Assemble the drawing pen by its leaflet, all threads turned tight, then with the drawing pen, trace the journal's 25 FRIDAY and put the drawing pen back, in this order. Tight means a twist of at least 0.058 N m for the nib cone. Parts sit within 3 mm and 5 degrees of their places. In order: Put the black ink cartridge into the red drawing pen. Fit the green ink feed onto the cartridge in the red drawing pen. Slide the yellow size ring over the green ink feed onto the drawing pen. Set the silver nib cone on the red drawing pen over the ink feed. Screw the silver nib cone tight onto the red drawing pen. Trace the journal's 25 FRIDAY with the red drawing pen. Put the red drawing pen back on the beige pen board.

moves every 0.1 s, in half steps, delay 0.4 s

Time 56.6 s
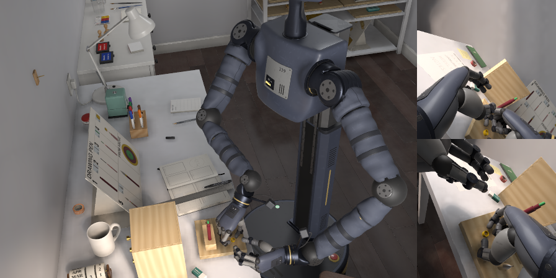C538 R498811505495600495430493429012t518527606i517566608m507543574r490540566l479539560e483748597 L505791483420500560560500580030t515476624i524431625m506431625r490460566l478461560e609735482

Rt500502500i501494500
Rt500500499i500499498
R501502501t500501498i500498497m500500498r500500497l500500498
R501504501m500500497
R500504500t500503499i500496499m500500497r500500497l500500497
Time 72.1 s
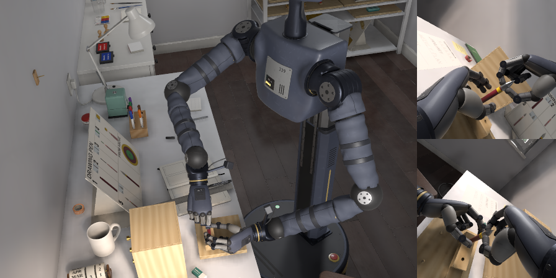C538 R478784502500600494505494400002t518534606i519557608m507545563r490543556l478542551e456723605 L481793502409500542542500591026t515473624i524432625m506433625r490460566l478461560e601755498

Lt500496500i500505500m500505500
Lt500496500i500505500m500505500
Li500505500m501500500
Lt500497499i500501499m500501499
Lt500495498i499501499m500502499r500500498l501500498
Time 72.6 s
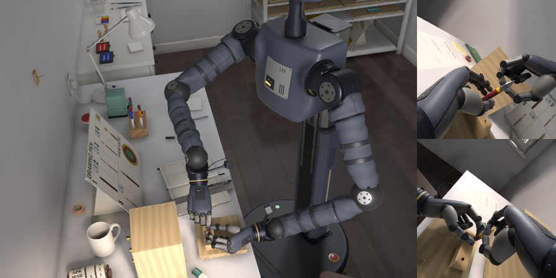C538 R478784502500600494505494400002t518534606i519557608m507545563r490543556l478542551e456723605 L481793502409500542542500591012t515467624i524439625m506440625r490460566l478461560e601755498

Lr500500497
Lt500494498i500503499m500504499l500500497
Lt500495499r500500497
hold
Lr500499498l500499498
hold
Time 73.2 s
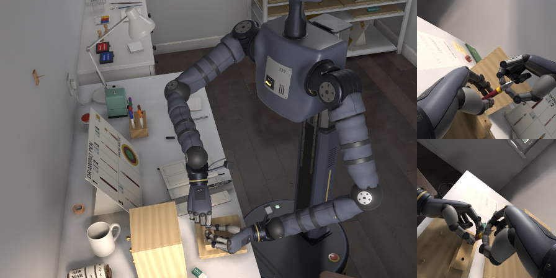C538 R478784502500600494505494400002t518534606i519557608m507545563r490543556l478542551e456723605 L481793502409500542542500591010t515465624i523441625m506441626r490460564l479461558e601755498

Lt501487496i498506498m499507497
Lt503476490i497512496m499512494r500500499
Lt504467484i497517493m499517491r500499498l501500498
Lr500500497l500499498
Lr500499497l500499498
Lr500499497l500499498
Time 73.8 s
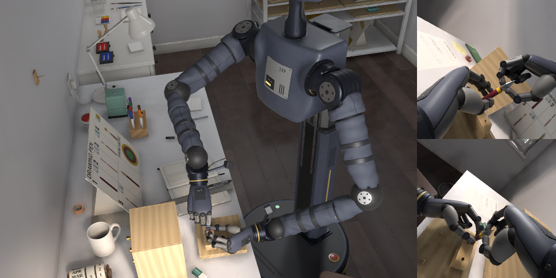C538 R478784502500600494505494400002t518534606i519557608m507545563r490543556l478542551e456723605 L481793502409500542542500591008t515464624i524442625m506442625r490459561l478460555e601755498

hold
Ll502502501
hold
Ll501502502
Ll501502502
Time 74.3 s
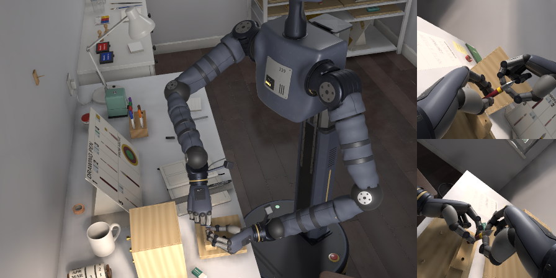C538 R478784502500600494505494400002t518534606i519557608m507545563r490543556l478542551e456723605 L481793502409500542542500591006t516463624i525443625m510443625r490458557l478458552e601755497

hold
hold
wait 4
Rt500502499i500497498 Lt501483494i498508497m498508496l499500500
Rt501500500i500499500 Lt500499500i500501500m500501500l500500501
Rt500498500i500501500 Lt500501500i500498500m500499500l501500500
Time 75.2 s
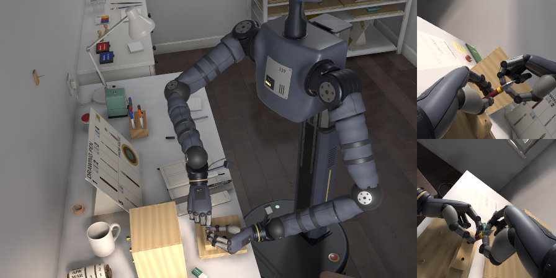C538 R478784502500600494505494400002t518534606i519557608m507545563r490543556l478542551e456723605 L481793502409500542542500591006t516463624i525443625m510443625r490458557l480462554e601755497

Rt500497500i500503500 Lt500502500i500497500m500497500l501500500
Rt500496501i500504500 Lt500503499i500496499m500496499
Rt499493500i499509499m500499503r500499502l500499501 Lt500507500i500492500m500492500r500501502l500500501
Rm500500506r500497503l500500503 Lt500510500i499491500m498490500r500501504l500500502
R500500500t500498499m500500506r500499505l500499503 Lm498493500l500499504
Rt500501500i499501500m500500506r500499503l501498506 Lt499504500m497497500r500503504
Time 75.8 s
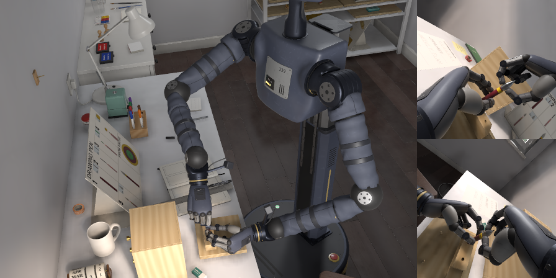C538 R478784502500600494505494400007t518531607i519560608m507545563r490543556l478542551e456723605 L481793502409500542542500591012t516466624i525439625m510439625r490458557l479462554e601755498

Rm500499505r500500502 Lr500502504l500499503
Rm500499504r500500502l500500503
Rr500500502l500500502
Rr500500502 Lr500500502
Rr500500502 Li499500500
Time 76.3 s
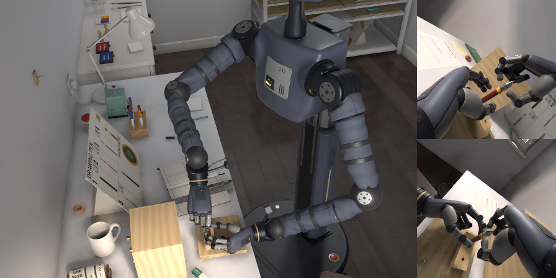C538 R478785502500600494505494400014t517527606i517567608m507544572r490541561l479539557e456723605 L481793502409500542542500591031t515476624i524431625m507430625r491461562l479461558e601755498

Rr500500502
Rr500500502 Lr499499501
hold
Rr500499501
hold
hold
hold
L499500501
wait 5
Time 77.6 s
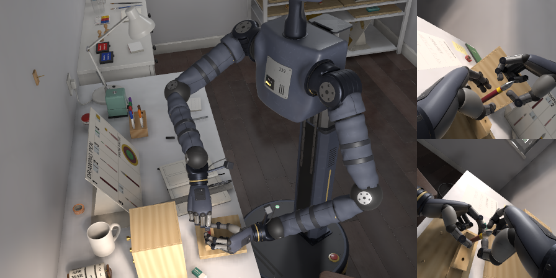C538 R478785502500600494505494400013t517527607i517567608m507543574r490540566l478539559e456723605 L481793502409500542542500591031t515476624i523430625m507430625r490460566l479461559e601755498

hold
Lt500495500i500503500m499504500
hold
Lt500495500i500503500m500504500
Lt500496500i500503500m500504500
Lt500496500i500503500m500504500
Lt500496500i500503500m500504500
Lt500496500i500504500m500504500
Lt500496500m500504500
Lt500496500i500504500m500504500
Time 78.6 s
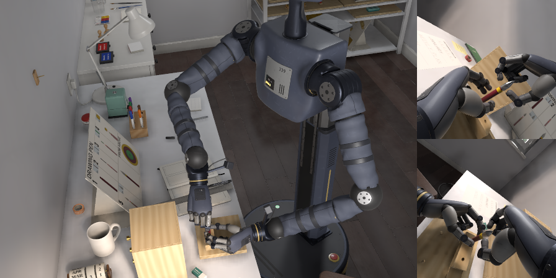C538 R478785502500600494505494400013t517527607i517567608m507543574r490540566l478539559e456723605 L481793502409500542542500591020t515470624i523435625m506436625r490460566l479461559e601755498

Lt500501500i500504500m500499500
Lt500501500m500499500
hold
Lt500493498i500500499m500503499r500500499l500500499
Lr500500497l500500498
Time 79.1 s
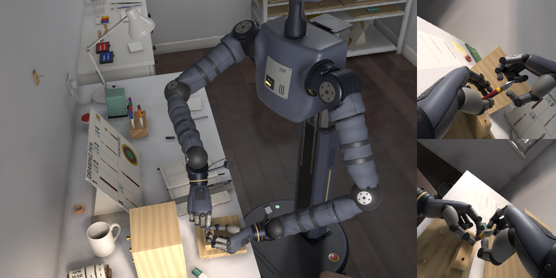C538 R478785502500600494505494400013t517527607i517567608m507543574r490540566l478539559e456723605 L481793502409500542542500591010t515465625i523440625m506440626r490460566l479461559e601755498

Ll501500497
Li500502500r500500497
Lr500499498l500499498
Lt501496499r500499498
Ll500499499
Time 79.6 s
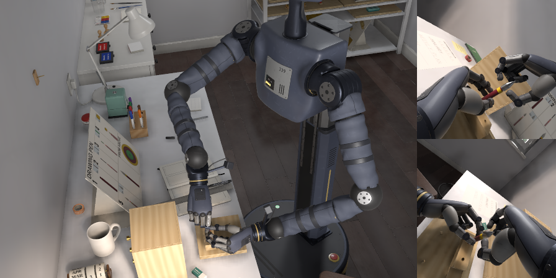C538 R478785502500600494505494400013t517527607i517567608m507543574r490540566l478539559e456723605 L481793502409500542542500591009t515464624i524440625m506440625r490460564l479461558e601755498

Lt501488497i499506498m499506498
Lt502477491i498511496m499511495r500499499l501500499
Lt504468485i497516494m499516492r500499498l500500498
Li497515494r500499497
Rm499501501 Ll500499498
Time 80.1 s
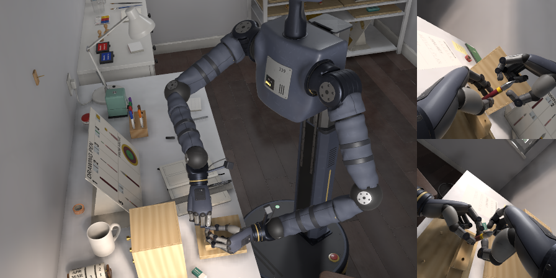C538 R478785502500600494505494400013t517527607i517567608m507543574r490540566l478539559e456723605 L481793502409500542542500591009t515464624i524440625m506440625r490459561l478460555e601755498

Lr500499497l500499498
Li497515493
Ll502502501
hold
Li498515494l502502502
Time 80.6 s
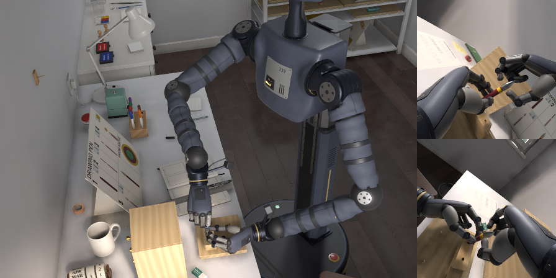C538 R478785502500600494505494400013t517527607i517567608m506544574r490540566l478539559e456723605 L481793502409500542542500591005t515462624i523442625m507442625r490458558l478459553e601755498

Ll501501501
Ll501501501
Rm501500500
hold
hold
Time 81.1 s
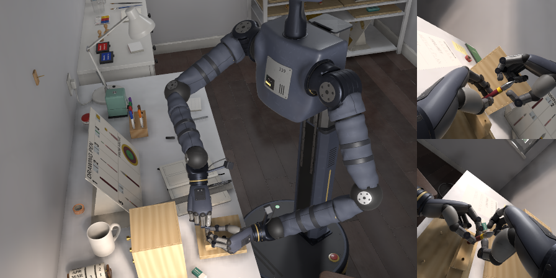C538 R478785502500600494505494400013t517527607i517567608m506544574r490540566l478539559e456723605 L481793502409500542542500591005t515462624i522442625m507442625r490458557l480461553e601755498

hold
Rm500499500
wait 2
Rm499500500 Lt502484494i499508497m499508496l500500501
Lt500499500i500500501m500501500l500500501
Lt500501500i500498500m500499500l501500500
Lt500502500i500497500m500497500l501500500
Lt500503499i500496499m500496499
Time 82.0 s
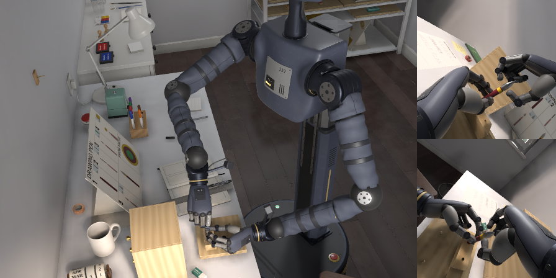C538 R478785502500600494505494400013t517527607i517567608m506543574r490540566l478539559e456723605 L481793502409500542542500591006t515463624i523442625m507442625r490458557l479462554e601755498

Lt500509500i500492500m500492500r500501502l500500501
Lt500511500i500492500m500492500r500501504l500500503
Lt500508500i501495500
Li501498500r500503504
Lr500502504l500500501
Ll500500501
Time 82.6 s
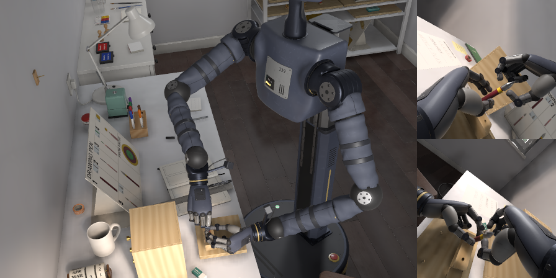C538 R478785502500600494505494400013t517527607i517567608m506543574r490540566l478539559e456723605 L481793502409500542542500591021t515470624i523435625m507435625r490458558l479462555e601755498

Lr500500502
Lr500500502l500499501
hold
Lr500499501l500499501
Lr500499501
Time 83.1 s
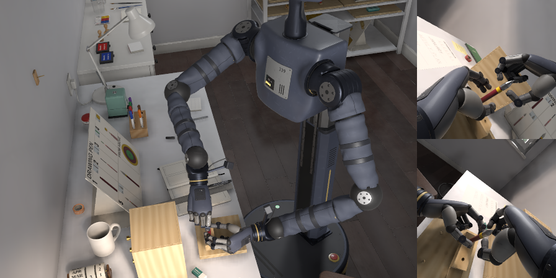C538 R478785502500600494505494400013t517527607i517567608m506543574r490540566l478539559e456723605 L481793502409500542542500591030t515476624i524431625m507431625r490461564l479462558e601755498

hold
hold
hold
hold
hold
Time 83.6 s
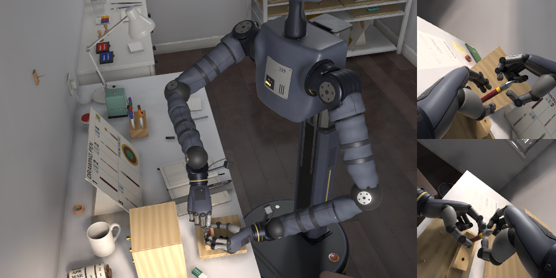C538 R478785502500600494505494400013t517527607i517567608m506543574r490540566l478539559e456723605 L481793502409500542542500591030t515476624i524431625m507431625r490460566l479461559e601755498

Lt500496500i500503500m500504500
hold
Li500503500m500504500
Lt500497500i500503500m500504500
Lt500497500i500503500m500504500
Li500504500m500504500
Lt500497500i500504500m500504500
Lt500497500i500504500m500504500
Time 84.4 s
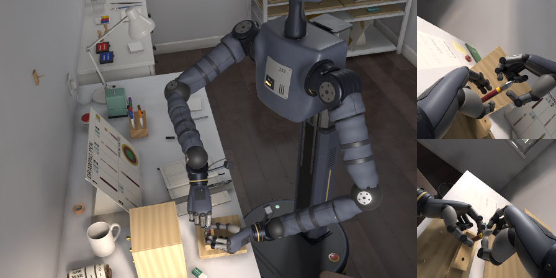C538 R478785502500600494505494400013t517527607i517567608m506543574r490540566l478539559e456723605 L481793502409500542542500591022t515472624i524435625m507436625r490460566l479461559e601755498

Lt500497500i500504500m500504500
Lt500497500i500504500m500504500
Lt500501500i500504500m499500500
Li500504500
Lt500498500i499500500m500501500
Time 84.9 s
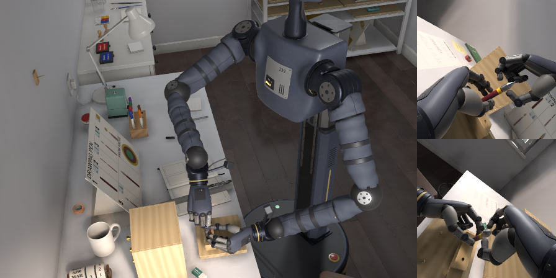C538 R478785502500600494505494400013t517527607i517567608m506543574r490540566l478539559e456723605 L481793502409500542542500591012t515468624i524441625m507442625r490460566l479461559e601755498

L500500500t500494499i499500499m500503499r500500498l500500499
Li500501499r500500497l500500498
Li500503499m500503499l501500497
Lt500496499r500500497
Ll500499498
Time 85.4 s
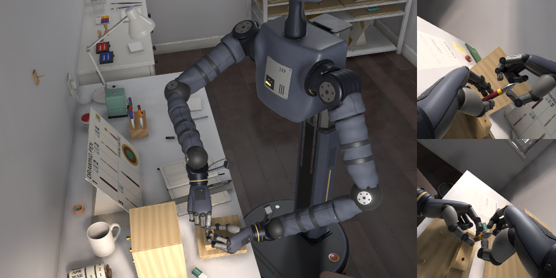C538 R478785502500600494505494400013t517527607i517567608m506543574r490540566l478539559e456723605 L481793502409500542542500591010t515468624i523443625m506442625r490460566l479461559e601755498

Lr499499498
Lt501488496i499505498m499507497
Lt502477491i498511496m499512494l500500499
Lt504468485i497516493m499516491r500499498l500499498
Lm499516491r500499497
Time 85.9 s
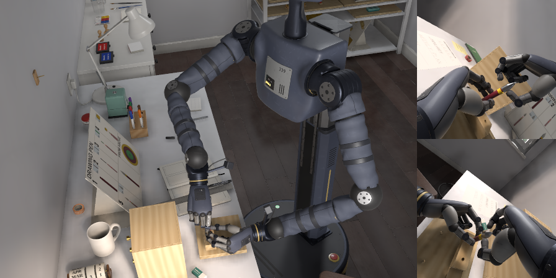C538 R478785502500600494505494400013t517527607i517567608m506543574r490540566l478539559e456723605 L481793502409500542542500591009t515467624i524443625m507443625r490459561l478460555e601755498

Lm497517491l501499498
Lr500499497l500499498
hold
L500500500t504469486l502503501
Ll502502501
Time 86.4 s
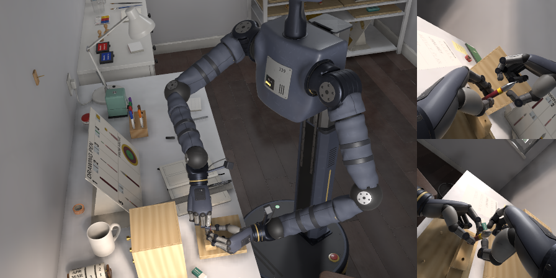C538 R478785502500600494505494400013t517527607i517567608m506543574r490540566l478539559e456723605 L481793502409500542542500591006t516465624i525444625m508444625r490458558l478459553e601755498

Lm505517490l502502502
Ll501502502
Lt503469486i496516493
Lm503517491l501501501
hold
hold
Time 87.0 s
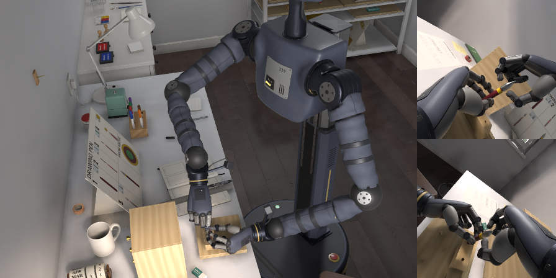C538 R478785502500600494505494400013t517527607i517567608m506543574r490540566l478539559e456723605 L481793502409500542542500591006t515465624i525444625m502444625r490458557l479461553e601755498

hold
hold
R501500504
R504500507
hold
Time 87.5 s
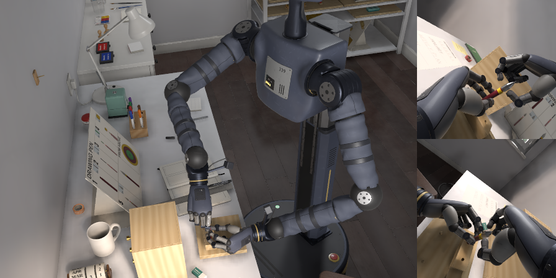C538 R478785502500600494505494400013t517527607i517567608m506543574r490540566l478539559e456723605 L481793502409500542542500591006t515466624i526445625m502445625r490458557l480462554e601755498

hold
hold
Rt501505500i501495500
hold
Ri500495500
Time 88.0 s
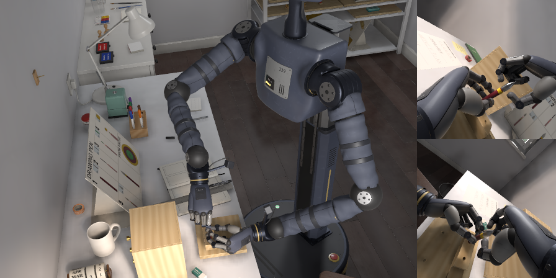C538 R479785503500600494505494400013t517527607i517567608m506543574r490540566l478539559e456723606 L481793502409500542542500591006t515466624i526445625m502445625r490458557l480462554e601755498

Rt500502500i500495500
Ri500495500
Rt500502500i501495500
Rt500503500i501495500
Rt500500499i500499499
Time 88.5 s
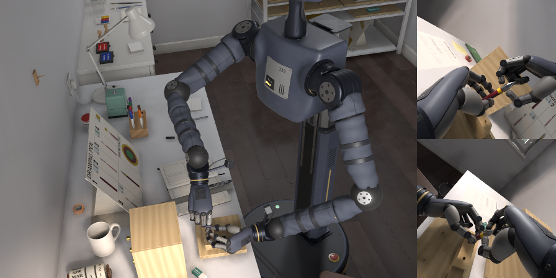C538 R479785503500600494505494400005t518532607i518561608m506543574r490540566l478539559e456723606 L481793502409500542542500591006t515466624i526445625m502445625r490458557l480462554e601755498

Rt500501498i500497498m500501499
Rt501504497i501495496m501500497r500500497l501500497
Ri501495497
Rt500505499i501495498m500500497r500500497
Rm500500497r500500497l501501498
Rt500504498m500500497l501501498
Rm500500497r500500497l500500498
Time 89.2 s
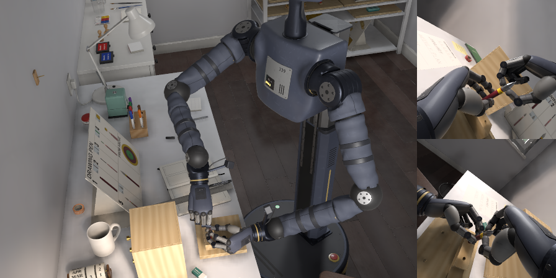C538 R479785503500600494505494400002t518533606i519557607m506543572r490540564l479539558e456723606 L481793502409500542542500591006t515466624i526445625m502445625r490458557l480462554e601755498

Rm500500497r500500497l500500498
hold
Rt500504498m500500497r500501498l500501498
hold
hold
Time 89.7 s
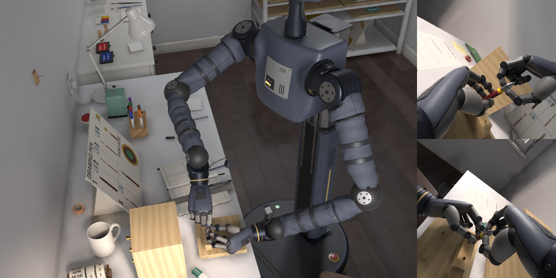C538 R479785503500600494505494400002t518534606i519557608m507543567r490540559l479540553e456723606 L481793502409500542542500591006t515466624i526445625m502445625r490458557l480462554e601755498

Ri501495497m500501498r499501499l500501499
hold
hold
Rm500501500r500501499
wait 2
Rt501503499i501498499m500499501r500499501l500500501
Rt500498500i500504500m500499502r500499502l500499502
Rt499498500i501505500m500499503r500499503
Rt496499500i504503500r500500503l501499502
Rt492500500i507499500m500500502
Rt491502500i509497500m500500502r500500502l501500502
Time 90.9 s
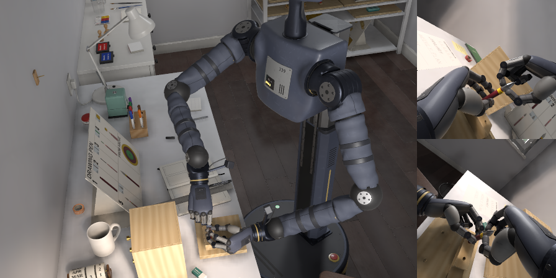C538 R479785503500600494505494400003t518533606i519559608m507544564r490541557l478541552e456723606 L481793502409500542542500591006t515466624i526445625m502445625r490458557l480462554e601755498

Rt493502500i505496500
Rt499504499i501495499
Rt503507499i496493498m500500501r500500501l500500501
Rt506508498i495492497
Rt505505499m500500501
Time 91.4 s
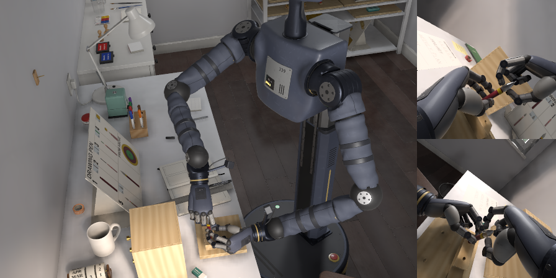C538 R479785503500600494505494400003t508534606i528559608m506544567r490541561l479540555e456723606 L481793502409500542542500591006t515466624i526445625m502445625r490458557l480462554e601755498

Rt506505498r500500501
Ri496495497m500500501
Rt506505497
Rt506505497i496495497
Rt506505496i496495496
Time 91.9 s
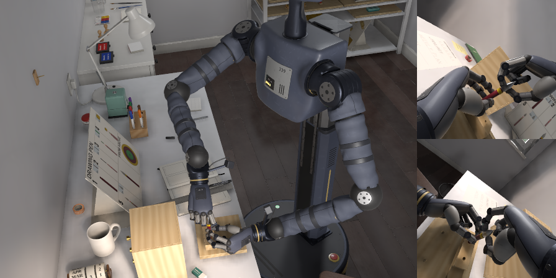C538 R479784503500600494505494400000t511536607i526555608m506544569r490541562l479540556e456723606 L481793502409500542542500591006t515466624i526445625m502445625r490458557l480462554e601755498

Rt506506496
hold
Rt504506497i499494497
Rt502499500i499501500l500500501
Rt502498500i499504500
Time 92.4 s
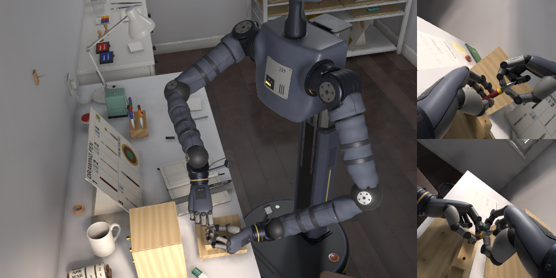C538 R479785503500600494505494400001t516535606i520557608m506544569r490541563l479540556e456723606 L481793502409500542542500591006t515466624i526445625m502445625r490458557l480462554e601755498

Rt501497500
Rt497498500i502503500
Rt493500500i506500500
Rt490502500i509498500
Rt491503500i508497500
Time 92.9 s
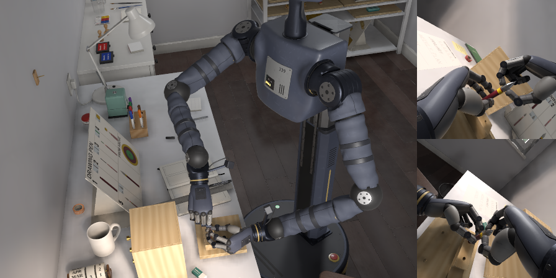C538 R479785503500600494505494400006t519532606i518561608m506544569r490541563l478540557e456723606 L481793502409500542542500591006t515466624i526445625m502445625r490458557l480462554e601755498

Rt495503499i503495499
Rt501506499i498493498
Rt505508498i495491497
Rt507506499
hold
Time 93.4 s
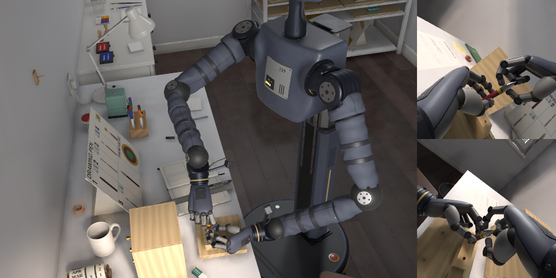C538 R479785503500600494505494400002t508534606i528558608m506544569r490541563l478540557e456723606 L481793502409500542542500591006t515466624i526445625m502445625r490458557l480462554e601755498

Ri496495497
Rt506505497
Ri496495497
Rt506505496i496495496
Rt506506496
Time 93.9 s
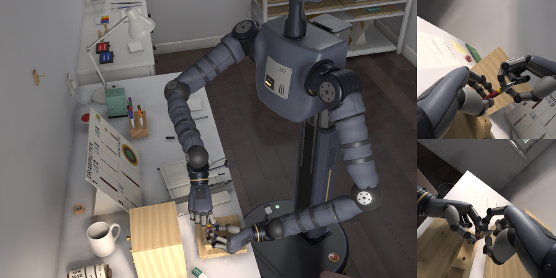C538 R479784503500600494505494400000t511536607i526555608m506544569r490541563l478540557e456723606 L481793502409500542542500591006t515466624i526445625m502445625r490458557l480462554e601755498

Rt506506496i497494496
Ri499494497
Rt502500500i499500500
Rt501499500i499503500
Rt501498500i499505500
